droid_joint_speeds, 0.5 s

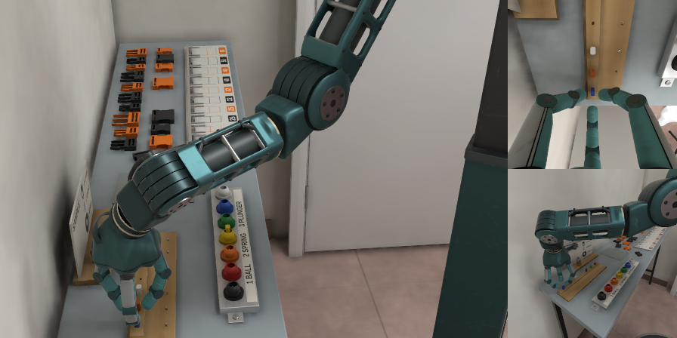R joints -69 31 57 -38 -73 -107, 316 438 52, 0 0 -100, -100 -5 0, 24, tips 0 -20 152, 17 10 152, -18 10 152. Torso joints 769. Base. Camera -186 1033 738, 39 -77 -51, -89 -46 0

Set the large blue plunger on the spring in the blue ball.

[0.00, 0.03, -0.17, -0.03, 0.11, 0.10, 0.90, 0.000, 0.010, 0.000, -0.009, -0.003, 0.000, 0.012, -0.009, 0.000, 0.000, 0.000, 0.000, 0.000]
